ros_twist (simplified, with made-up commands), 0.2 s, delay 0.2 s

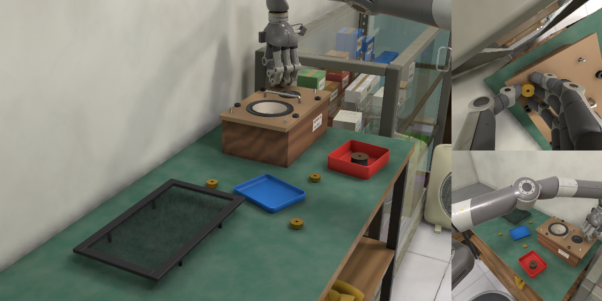R 642 -491 147, -3 3 -100, -67 74 4, 23, tips 0 -22 176, 30 16 176, 0 25 179, -30 14 177. Base. Camera 378 1218 683, 22 -88 -41, -97 -24 -1

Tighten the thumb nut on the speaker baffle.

twist: {linear: {x: 0.002, y: 0.002, z: 0.025}, angular: {x: 0.00, y: 0.00, z: 1.01}}
gripper: {position: 0.028}
thumb: {thumb_x: 0.000, thumb_y: -0.019, thumb_z: 0.000}
index: {index_x: 0.000, index_y: 0.016, index_z: 0.000}
middle: {middle_x: 0.000, middle_y: 0.020, middle_z: -0.001}
ring: {ring_x: 0.000, ring_y: 0.018, ring_z: 0.000}
cmd_vel: {linear: {x: 0.000, y: 0.000}, angular: {z: 0.00}}
